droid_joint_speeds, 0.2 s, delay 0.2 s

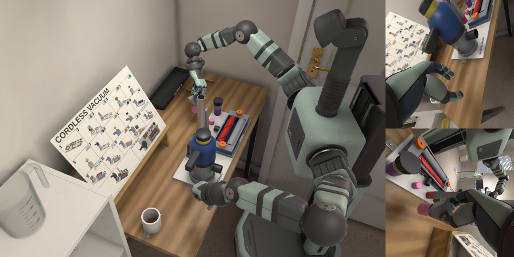R joints 131 34 -21 72 -81 -66 -102, 466 -336 157, 33 26 -91, -62 79 1, 15, tips 13 25 104, 20 54 105, 5 53 105, -8 36 47. L joints 144 51 33 120 27 -18 -79, 446 181 142, -1 1 -100, -51 86 1, 42, tips 12 -12 104, 19 -66 105, 5 -66 105, -9 -34 56. Torso joints 613. Base. Camera 489 776 1092, -1 -70 -71, -100 1 0

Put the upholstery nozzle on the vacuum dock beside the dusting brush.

[0.06, -0.29, -0.34, 0.42, 0.07, -0.07, -0.83, 0.99, 0.000, 0.000, 0.000, 0.000, 0.000, 0.000, 0.000, 0.000, 0.000, 0.000, 0.000, 0.000, -0.01, 0.00, 0.00, 0.00, 0.00, 0.00, 0.00, 0.48, 0.000, 0.000, 0.000, 0.000, 0.000, 0.000, 0.000, 0.000, 0.000, 0.000, 0.000, 0.000, 0.002, 0.000, 0.000, 0.00]
